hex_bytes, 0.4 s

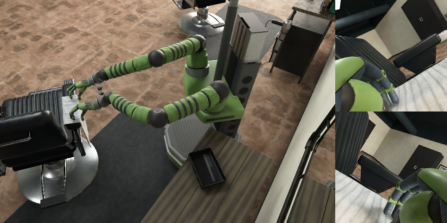R -582 1276 1224, -51 85 -16, -81 -53 -25, 40, tips 15 13 146, 23 68 144, 6 69 143. L -525 1276 1047, -51 85 -16, 81 53 25, 40, tips 15 -13 146, 23 -68 144, 6 -68 144. Camera 2048, 1 75 66, 100 -2 0

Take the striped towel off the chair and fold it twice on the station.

7FC80981D800800800A8E8008008008008008008008008008047E3826800800800A92800800800800800800800800800
